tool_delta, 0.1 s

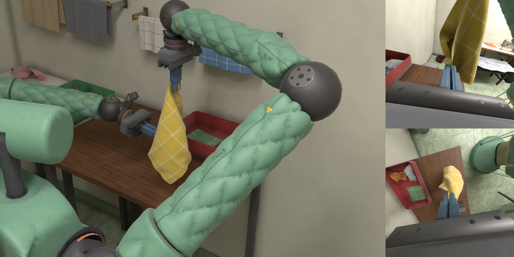R -42 523 1206, 0 100 0, -56 0 -83, 2. L -97 716 1254, 83 17 -53, -54 1 -84, 2. Camera 903, 1 48 88, 100 -2 0

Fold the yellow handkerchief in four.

R500500500500500500501 L501500500500500500501
